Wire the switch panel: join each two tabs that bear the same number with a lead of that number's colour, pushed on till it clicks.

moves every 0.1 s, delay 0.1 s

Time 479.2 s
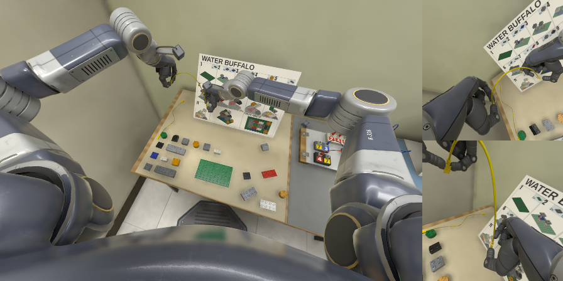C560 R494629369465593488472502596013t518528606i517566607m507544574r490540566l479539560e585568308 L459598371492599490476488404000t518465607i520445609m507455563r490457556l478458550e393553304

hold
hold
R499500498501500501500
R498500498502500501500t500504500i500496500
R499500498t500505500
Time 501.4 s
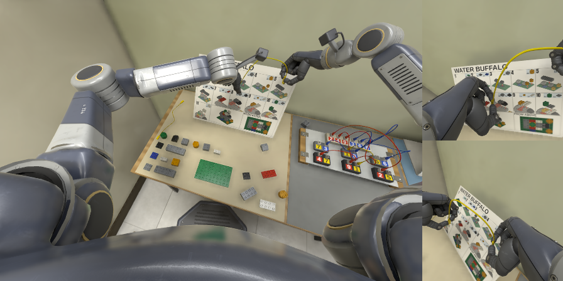C560 R567590366460591496485498599001t517534607i519555608m507545563r490543556l478542551e620559271 L528601369541591509513504401000t517465606i520445608m507455563r490457556l478458550e433564325

R543492497502503502500 L545511498500494491500e540509501
R543492497503503501500 L545511498501494491500e542509499
R541493496503503501500 L544512497501494491500e540511496
R537493497502503502500 L538510498501495492500e536510494
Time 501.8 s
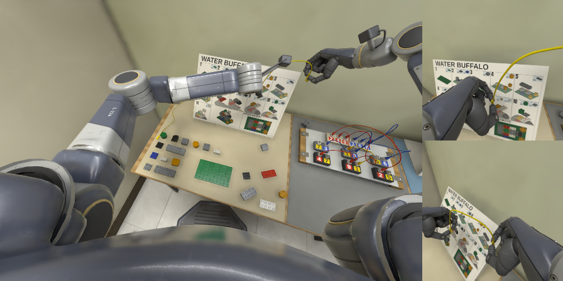C560 R589587365457590502490493599001t517534607i519555608m507545563r490543556l478542551e623562262 L552607368553584513523501403000t517465606i520445608m507455563r490457556l478458550e455570325

R531494497501502501500 L532508498500496493500e531508493
R521496498501501500500 L523506498500497495500e523505494
R512497498501501500500 L514503498501498496500
R505498499 L505501499
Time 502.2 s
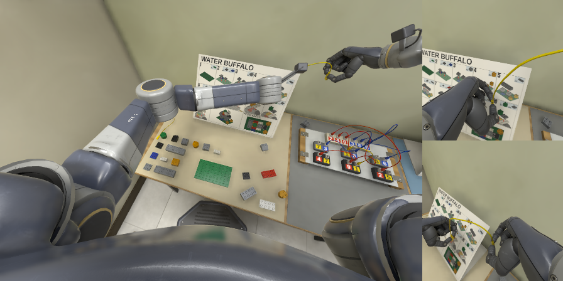C560 R601585365456589505493491599001t517534607i519555608m507545563r490543556l478542551e623563261 L565611368559579516528499404000t517465606i520445608m507455563r490457556l478458550e464573323

hold
hold
hold
hold
hold
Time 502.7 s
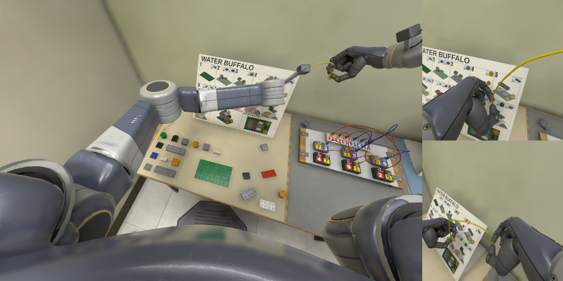C560 R602585365456589505494491599001t517534607i519555608m507545563r490543556l478542551e623563261 L566611368560578517528499404000t517465606i520445608m507455563r490457556l478458550e465573323

L498499499
R498498499
L498499500
hold
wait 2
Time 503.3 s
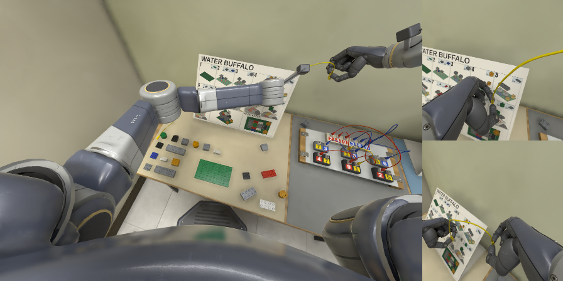C560 R602585365456589505494491599001t517534607i519555608m507545563r490543556l478542551e623563261 L566611368560578517528499404000t517465606i520445608m507455563r490457556l478458550e465573323

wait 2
B500498498
B502491492
B503481484
B505471476
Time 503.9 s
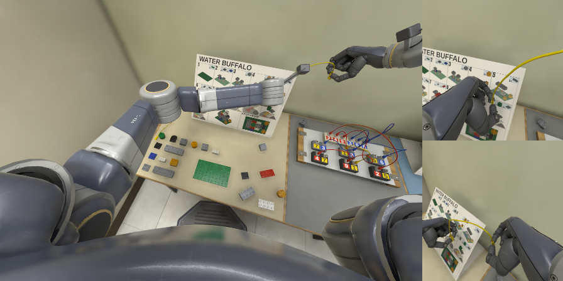C560 R603584365456590505494491599001t517534607i519555608m507545563r490543556l478542551e625563261 L567611368561578517528499404000t517465606i520445608m507455563r490457556l478458550e467573323

B506462469
L503500498 B507455463
R502500498501500501500 B507450458
Lt502494498 B507446454
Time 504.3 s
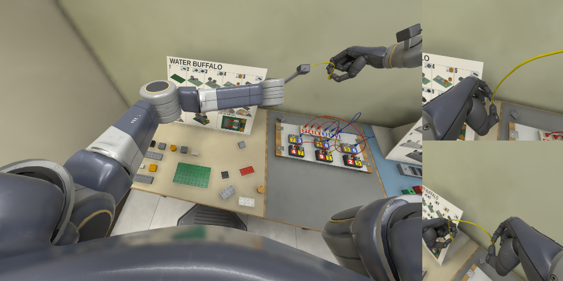C560 R602585364456589505494491599001t517534607i519555608m507545563r490543556l478542551e620563262 L566611368560578517528499404000t517465606i520445608m507455563r490457556l478458550e461573322

B507443452
R499498498500500500500 B508442451
B508444452
B507447455
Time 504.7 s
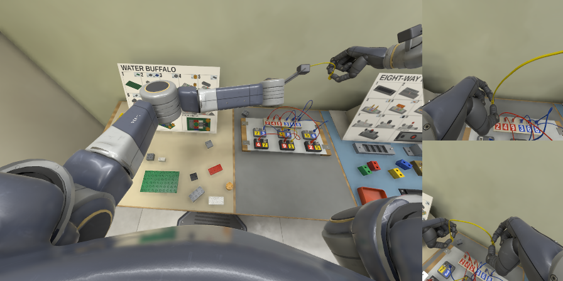C560 R602585364455589506494490599001t517534607i519555608m507545563r490543556l478542551e619563263 L566611368560578517528499404000t517465606i520445608m507455563r490457556l478458550e460573322

B506451459
B506457464
B506465470
B504474478
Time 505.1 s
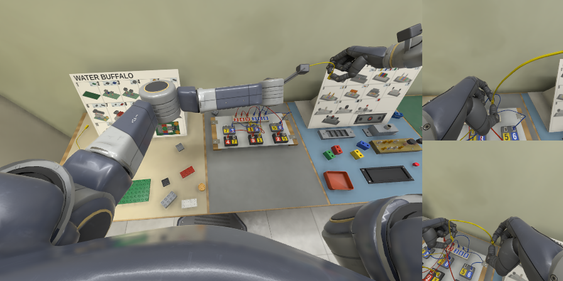C560 R601585364455589506494490599001t517534607i519555608m507545563r490543556l478542551e620563262 L565611368560578517528499404000t517465606i520445608m507455563r490457556l478458550e460573322

B503483486
B501493494
hold
hold
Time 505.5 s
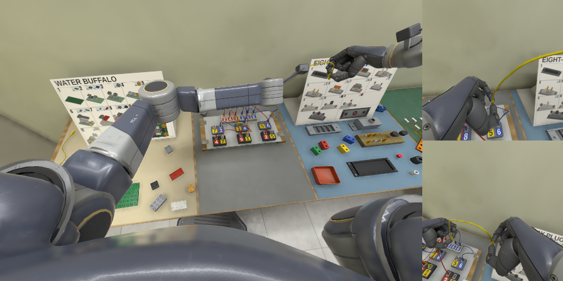C560 R601585365455589506494490599001t517534607i519555608m507545563r490543556l478542551e622563261 L565611368560578517528499404000t517465606i520445608m507455563r490457556l478458550e463573323

hold
hold
hold
hold
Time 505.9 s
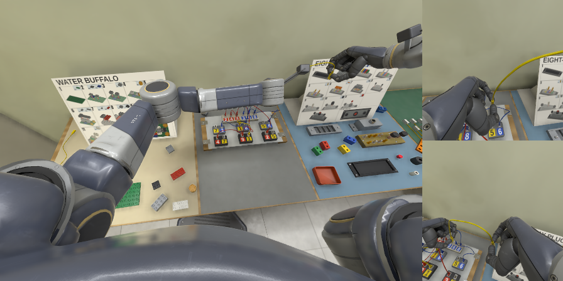C560 R602585365455589506494490599001t517534607i519555608m507545563r490543556l478542551e623563261 L566611368560578517528499404000t517465606i520445608m507455563r490457556l478458550e465573323

hold
hold
L499499499
hold
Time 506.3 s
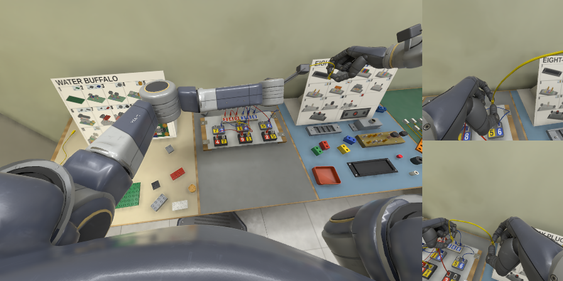C560 R602585365455589506494490599001t517534607i519555608m507545563r490543556l478542551e623563261 L566611368560578517528499404000t517465606i520445608m507455563r490457556l478458550e465573323

hold
hold
R499505499t501506497i501494497 L498501499t501493497
R499513499t501508496i502493496 L498504499i501509494
